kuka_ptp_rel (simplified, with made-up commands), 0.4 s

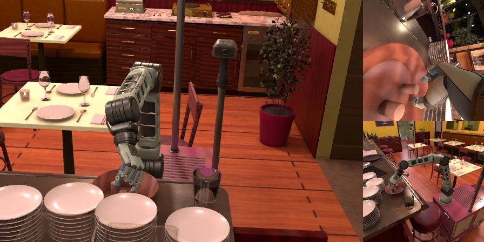R joints -4 10 -5 82 21 45 -72, 929 -40 64, 40 -31 -86, 61 79 0, 26, tips 13 13 104, 13 65 105, 5 37 63, -8 34 55, -18 33 50. Camera 1967 168 727, -92 -6 -40, -8 100 5

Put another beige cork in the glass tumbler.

PTP_REL {A1 0.28, A2 -0.04, A3 0.30, A4 2.25, A5 0.75, A6 -2.07, A7 -1.12}
GRIP(15.5)
SET_thumb({thumb_x 0.1, thumb_y 4.0, thumb_z 0.1})
SET_index({index_x 0.0, index_y -5.1, index_z 0.0})
